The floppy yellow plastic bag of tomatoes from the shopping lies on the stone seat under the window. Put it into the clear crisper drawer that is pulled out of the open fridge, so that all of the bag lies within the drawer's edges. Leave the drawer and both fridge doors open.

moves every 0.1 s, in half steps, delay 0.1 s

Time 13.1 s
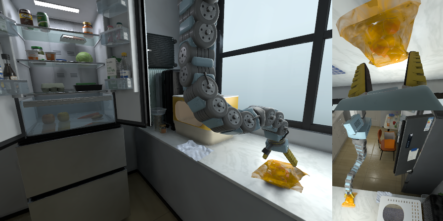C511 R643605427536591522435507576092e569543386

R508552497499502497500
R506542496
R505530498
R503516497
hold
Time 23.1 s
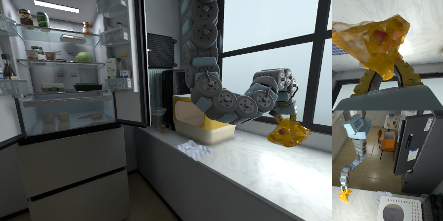C511 R647560427539589523436508576000e580525382

hold
hold
R500496500
hold
hold
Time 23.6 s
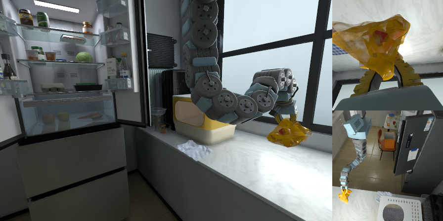C511 R647559427539589523436508576000e580525382

hold
hold
hold
R500496500
R500488500e500490500
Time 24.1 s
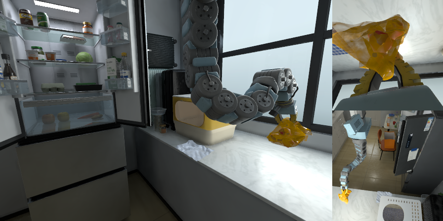C511 R647559427539589523436508576000e580525382

R500472500e500474500
R502458501e500460500
R502448501e502452501
R500442500e504450502
R501446498e502452501
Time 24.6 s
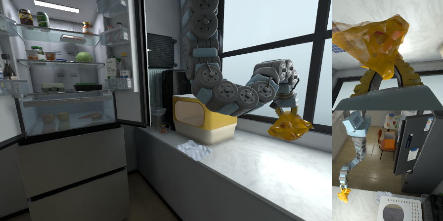C511 R648550427539589523436508576000e580517382

R501454498e500456500
R500460500e498458499
R499470502e496464498
hold
hold
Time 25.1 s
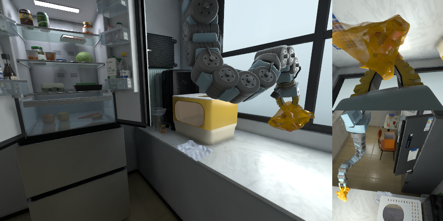C511 R648540427539589523436508576000e580505382

hold
hold
hold
hold
hold
